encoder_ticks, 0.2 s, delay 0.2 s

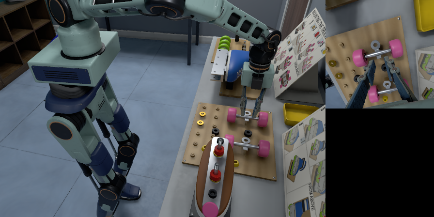R joints -152 -74 -127 79 -64 59 133, 616 21 77, 0 0 -100, 100 -9 0, 28. Torso joints 440. Base. Camera 462 -741 684, -17 76 -63, 98 18 -4
320,1204,601,2942,1324,2718,3561,28,440,0,0,2048

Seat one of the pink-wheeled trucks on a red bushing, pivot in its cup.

321,1201,599,2944,1321,2712,3563,28,440,0,0,2048
